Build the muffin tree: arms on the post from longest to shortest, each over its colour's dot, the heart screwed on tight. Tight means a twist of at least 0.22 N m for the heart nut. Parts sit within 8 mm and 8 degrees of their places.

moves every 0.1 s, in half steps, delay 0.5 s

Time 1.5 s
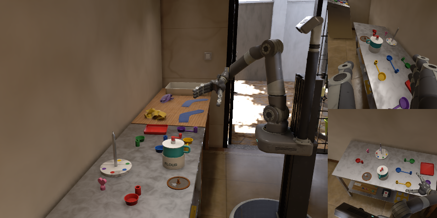C518 R568627695437547438423474559152t500408676i530590678m500590678r470590678e657545665

hold
R500498500
R500490500e500490500
R500480500e500480500
R500472500e499470501
R500464500e500462500
R500456500e501458499
R500448500e503458494
R500450500e502458496
R500458500e500458500
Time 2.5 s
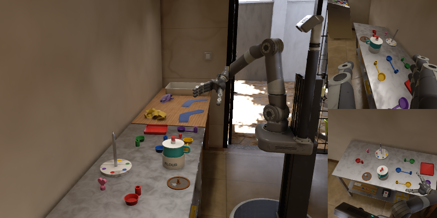C518 R568625695437547438423474559152t500408676i530590678m500590678r470590678e657543665

R500460500e500458503
R500460500e499458501
R500458500e500458500
R500458500e500460500
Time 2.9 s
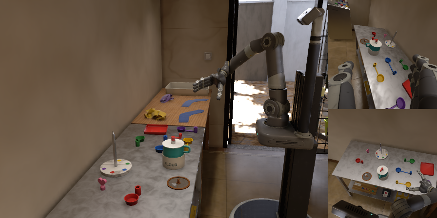C518 R568615695437547439423474559152t500408676i530590678m500590678r470590678e657535664

R501460501e500460500
R500460500e500460500
R500462500e500460500
R500460500e500460500
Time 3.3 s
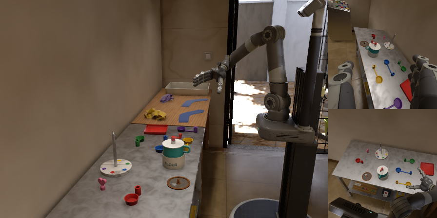C518 R568606695437547439423474559152t500408676i530590678m500590678r470590678e657525664

R500460500e500460500
R500460500e500460500
R500460500e500460500
R500460500e500460500
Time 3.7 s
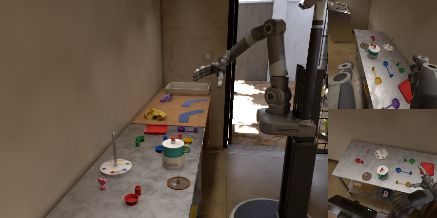C518 R568596695437547439423474559152t500408676i530590678m500590678r470590678e657516664

R500462500e500460500
R500460500e500460500
R500460500e500460500
R500460500e500460500
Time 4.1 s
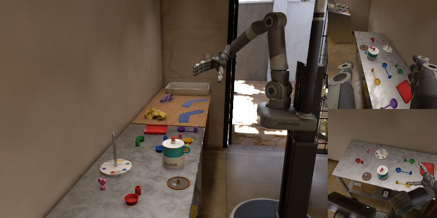C518 R568588695437547439423474559152t500408676i530590678m500590678r470590678e657507664

R500462500e500460500
R500464500e499460501
R500468500e498460504
R500476500e497466506
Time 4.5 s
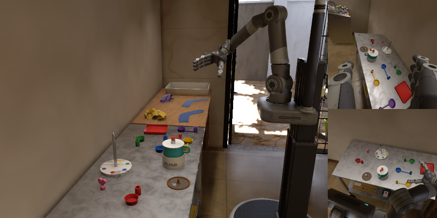C518 R568579695437547439423474559152t500408676i530590678m500590678r470590678e657498664

R500488500e498482504
hold
hold
hold
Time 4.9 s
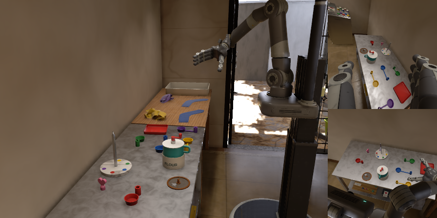C518 R568570695437547439423474559152t500408676i530590678m500590678r470590678e657489664

hold
hold
B500500504
B500500513
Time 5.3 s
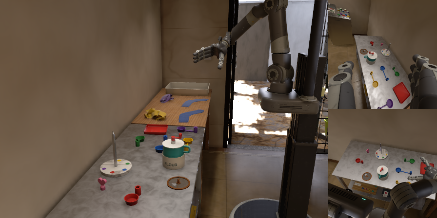C518 R568567695437547438423474559152t500408676i530590678m500590678r470590678e657485665

B500500524
B500500534
R500500497 B500500543
B500500551
R499498499 B500500559
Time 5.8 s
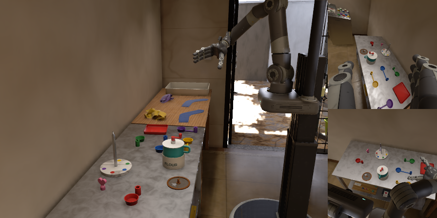C518 R568567695437547438423474558152t500408676i530590678m500590678r470590678e657485665

R499498499 B500500565
B500500570
B500500574
R501500499 B500500577
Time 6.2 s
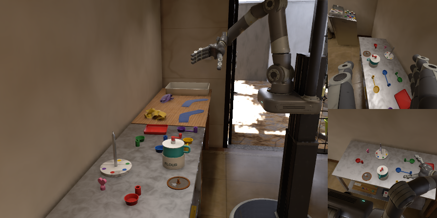C518 R564567683443547432418474551152t500408676i530590678m500590678r470590678e655485662

B500500578
B500500578
B500500576
B500500572
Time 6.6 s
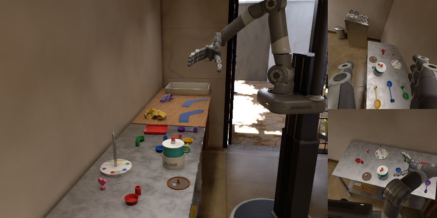C518 R559567659458547423409474533152t500408676i530590678m500590678r470590678e653485657

B500500568
B500500561
B500500555
B500500547
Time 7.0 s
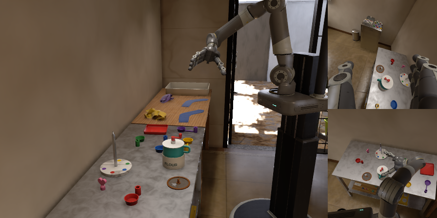C518 R559567630478547415404474511152t500408676i530590678m500590678r470590678e651485650

R499500501 B500500537
B500500527
B500500518
R500500503
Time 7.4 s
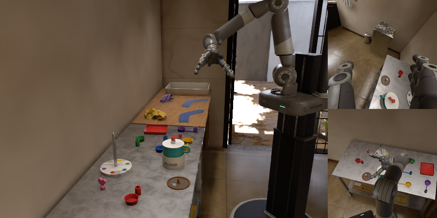C518 R566567604496547412404474490152t500408676i530590678m500590678r470590678e651485643

B506500501
B516500499
B528500500
B539500500
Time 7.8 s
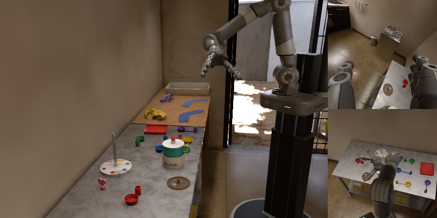C518 R571567591507547412406474479152t500408676i530590678m500590678r470590678e652485640

B549500500
B555500500
B560500500
B563500500
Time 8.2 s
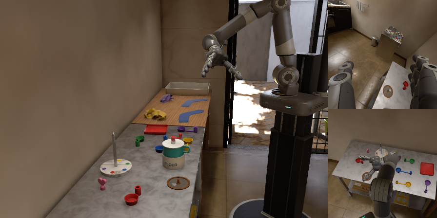C518 R570567588507547412406473478152t500408676i530590678m500590678r470590678e649485637

B563500500
B559500500
R501498501 B554500500
B547500500
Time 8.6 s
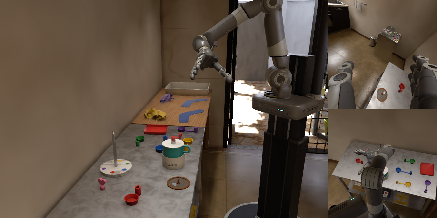C518 R554567575508547412406474478152t500408676i530590678m500590678r470590678e633485625

B539500500
B528500500
B516500500
B505500498
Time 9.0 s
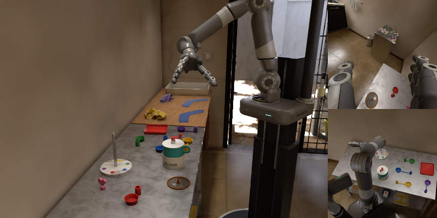C518 R532567557508547412406474478152t500408676i530590678m500590678r470590678e612485607

B500500489
B499500475
R497500503 B500500461
B500500449
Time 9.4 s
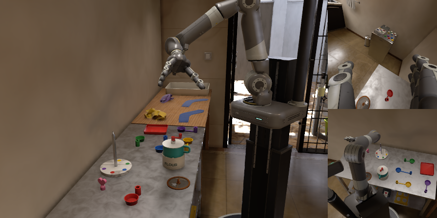C518 R518567546508547412406474477152t500408676i530590678m500590678r470590678e598485596

B500500439
B500500433
R501500501 B500500430
B500500429
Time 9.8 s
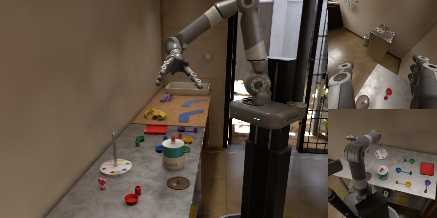C518 R516567550505547412405474481152t500408676i530590678m500590678r470590678e597485596

B500500431
B500500438
B500500446
B500500457
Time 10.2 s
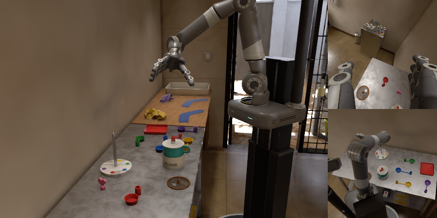C518 R508567571489547413404474498152t500408676i530590678m500590678r470590678e596485602

B500500470
R500500497 B500500484
R499500496
hold
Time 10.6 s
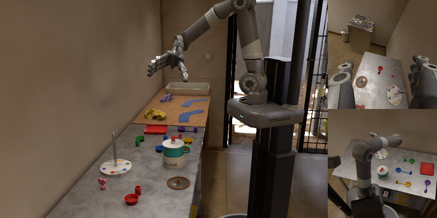C518 R504567596471547417405474518152t500408676i530590678m500590678r470590678e597485608

hold
hold
hold
Ri500502499r500502499
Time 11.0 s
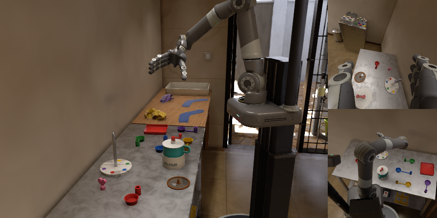C518 R504567608463547420408474528152t500408676i530590678m500590678r470590678e597485611

Ri500511495r500511495
Ri500517491r500517491
Ri500523487r500523487
Ri500521487r500521487
Ri500519487r500519487
Ri500512491r500512491
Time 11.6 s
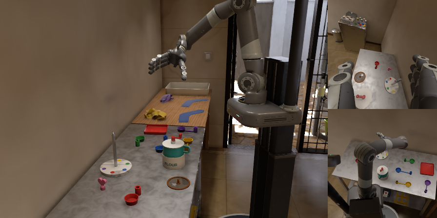C518 R504567608463547420408474528152t500408676i530590678m500590678r470590678e597485611

hold
hold
R499514514509498498500t500509500m500492500
R498532531519496494500t500512500m500488500
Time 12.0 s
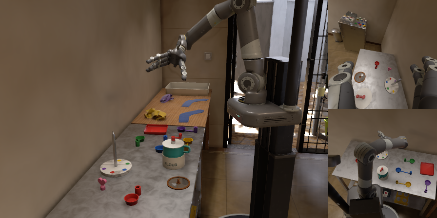C518 R504567608463547420408474528152t500407676i530613666m500590678r470613666e598485611

R497552551530494492500t500511500m500489500
R497570565540492491500t500509499m500490499
R496582571547492490500t500508499m500489499
R496588573550492490500t500507500m500489500
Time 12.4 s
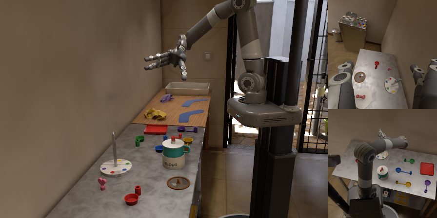C518 R504567608463547420408474528152t500407676i530624658m500590678r470624658e598485611

R498590572550492490500t500507500m500488500
R498594572550492490500t500507500m500488500
R498596569550492493500t500507500m500488500
R498598566550490496500t500508500m500488500
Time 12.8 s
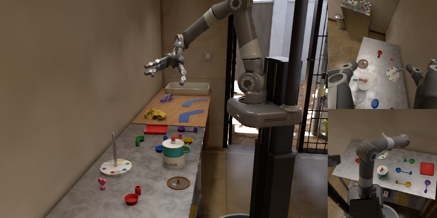C518 R504578618470565430405474518134t500420676i530624658m500577678r470624658e593486614

R498598564550490496500t500508499m500488500
R498600564548492494500t500509499m500488500
R498602564547494495500t500509500m500495500
R498604561547492498500t500510500m500495500
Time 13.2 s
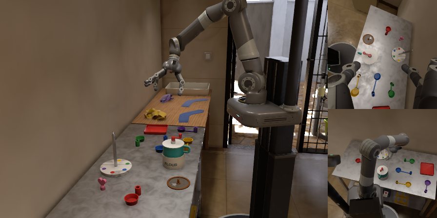C518 R503599635480588457402478502111t500428676i530623658m500562678r470624658e587488617

R501604558545492500500t500510500m500496500
R501604555541494501500t500510500
R500602554538494501500t500511500m500498500
R500598551535494500500t500504500i500500499m500491499r500500499
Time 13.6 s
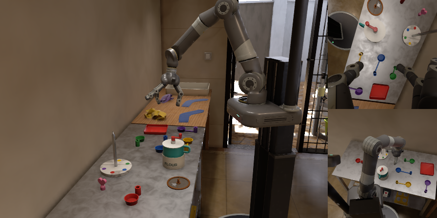C518 R503622651486598488402485488088t500437676i530623658m500548678r470624658e578491618

R500592548533494500500t500503500i500501499m500499500r500501499
R499588550528494501500t500504499i500501499m500495499r500501499
R497586551525494501500t500503500m500504500r500503497
R496588555523496501500i500504496r500504496
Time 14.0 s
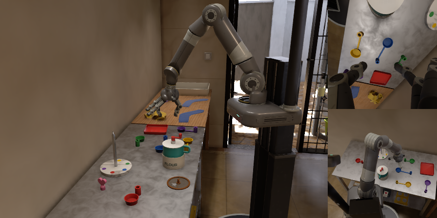C518 R502645665487597519403491479073t500447676i530623658m500543678r470624658e561499617

R494584556517498501500
R495566548510498502500i500504496
R497544535
R499526520503500500500i500503497
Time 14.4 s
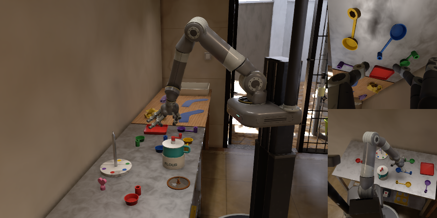C518 R502666676486591540404497473063t500452676i530621660m500539678r470621660e538517607

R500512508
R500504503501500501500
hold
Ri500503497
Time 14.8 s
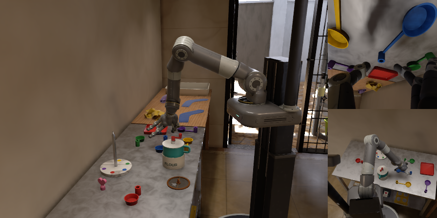C518 R500683688485586550404500471064t500455676i530621660m500542678r470621660e524539604

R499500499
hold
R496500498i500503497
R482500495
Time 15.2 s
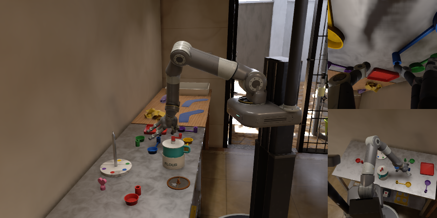C518 R500687691484585551404500471064t500455676i530621661m500542678r470621660e522544605

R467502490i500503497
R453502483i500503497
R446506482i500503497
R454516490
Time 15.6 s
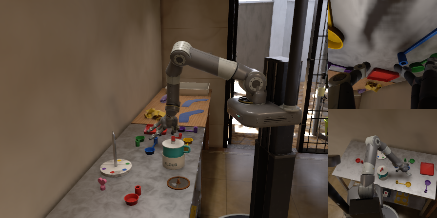C518 R500687691484585551404500471064t500455676i530619662m500542678r470621660e522544605

R466526504
R479532516500498500500
R490534519
R495524515i500506495
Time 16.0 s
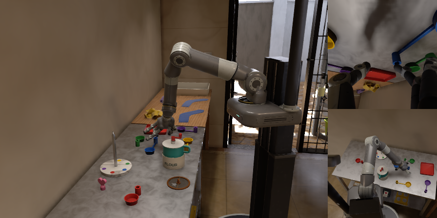C518 R493687689484585551404500471064t500455676i530617663m500542678r470621660e521545603

R497512508
R500504503
Ri500505496
R500500500i500505496
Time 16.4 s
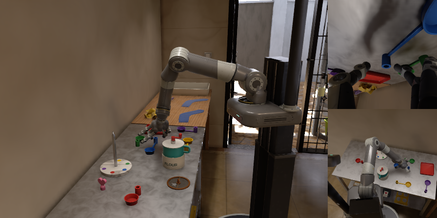C518 R485692689485585551404500470064t500455676i530616665m500542678r470621660e519552603

Ri500505496
Rt500506500i500504496m500495500r500504497
Rt500512500m500488500
Rt500512500
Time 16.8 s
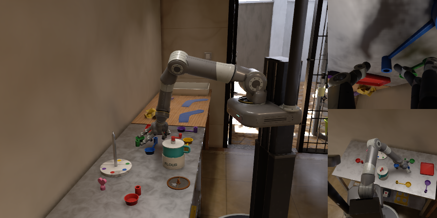C518 R484696691484585551405500470064t500455676i530618663m500542678r470621660e518555605

Rt500512500m500489500
Rt500512500m500489501
Rt500512500m500489501
Rm500492500
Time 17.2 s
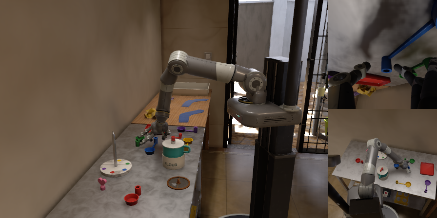C518 R484696691484585551405500470063t500455676i530623659m500542678r470622660e518555605

Rt500508498i500498502m500490497r500498502
Rt500502500i500501500m500496499r500500499
Rt500508497i500496503m500486495r500497503
Rt500514495i500493506m500477491r500494505
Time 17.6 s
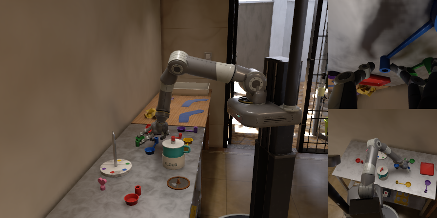C518 R484696691484585551405500470036t500469676i530624657m500529678r470624657e518555605

Rt500517493i500490508m500473488r500492506
Ri500493505m500474489r500492506
Ri500495503r500492506
Ri500498501r500492505
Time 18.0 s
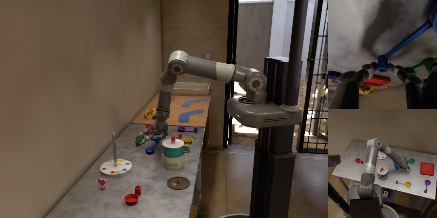C518 R484696691484585551405500470022t500476676i530624657m500522678r470624658e518555605

Ri500501499r500492505
Ri500503498r500492505
R500492500r500492505
R500472500r500492505
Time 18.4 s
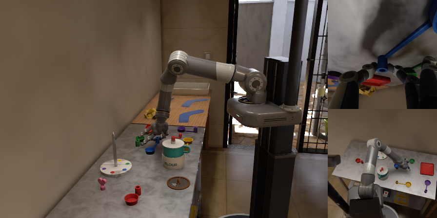C518 R484696691484585551405500470020t500477675i530611668m500520678r470616664e518555605

R497448494500498500500r500491504
R490418482500494500500
R482400471500488500500
R471398453499482499500i500503498r500498501
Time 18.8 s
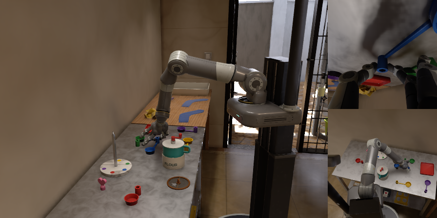C518 R484696691484585551405500470020t500477675i530604673m500520678r470607670e518555605

R461406436499476499500
R453416424500470500500
R449424417500466500500
R446430414500464500500
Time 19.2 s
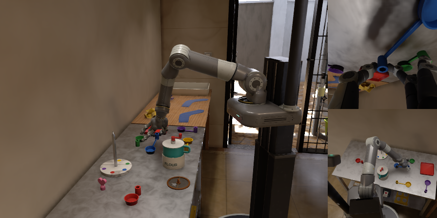C518 R483685689483585550405500468020t500477675i530605672m500520678r470597675e521545604

R445434412500462500500
R444438411500462500500
R442440409500462500500
R442442409500460500500
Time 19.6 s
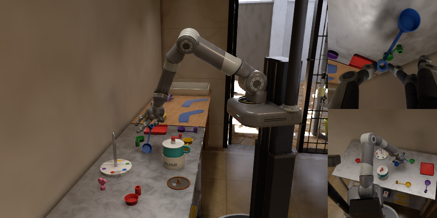C518 R475664676474585546413500451020t500477675i530605672m500520678r470595676e531526598

R442444409499460499500
R441448408497462500500
R440452406499462501500
R437458403499462501500
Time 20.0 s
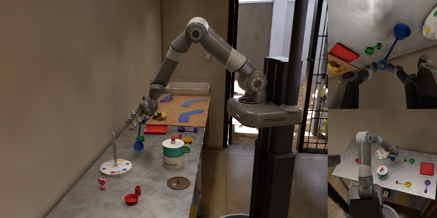C518 R463649656462585537431500428020t500477675i530605672m500520678r470595676e541514595

R436466402497462500500
R440486406497468500500
R445504415499476501500
R458520433500486500500
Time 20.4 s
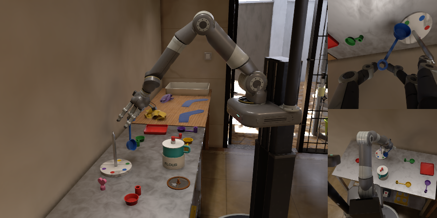C518 R450636635453585524455501411020t500477675i530605672m500520678r470595676e548507600

R473522455499492501500
R486516478
R493510493
R497504497
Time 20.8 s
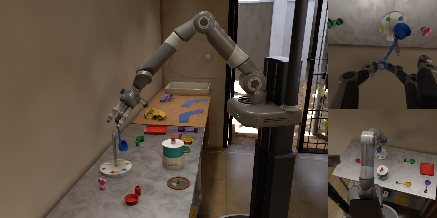C518 R436629613448585510481500402020t500477675i530605672m500520678r470595676e548508605

hold
hold
hold
hold
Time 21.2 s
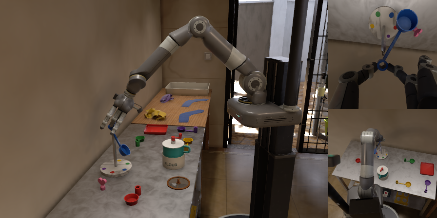C518 R429633602448585506489500401020t500477675i530605672m500520678r470595676e542513603

R512500495499510496500
R525502491498524491500
R540504485497536484500
R552506483494548481500
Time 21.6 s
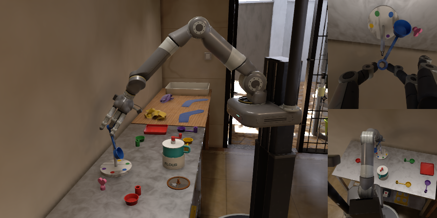C518 R429634602447585506489500401020t500477675i530605672m500520678r470595676e542513602

R558506483490556480500
R560506483488558478500
R558506493486560478500
R556506503483560481500
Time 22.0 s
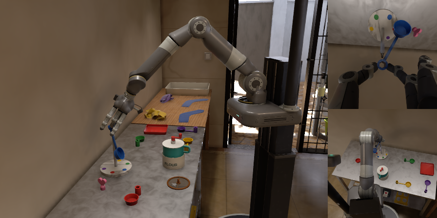C518 R431634601451586509480499402020t500477675i530605672m500520678r470595676e542512599

R554504516480560483500
R553502523478560485500
R551502532477558489500
R549502539476558492500
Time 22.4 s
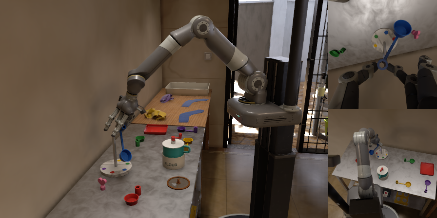C518 R444636598470593519444498418020t500477675i530605672m500520678r470595676e544512589

R549502545475558493500
R547502549475560496500
R544504555476560500500
R541508557476558503500
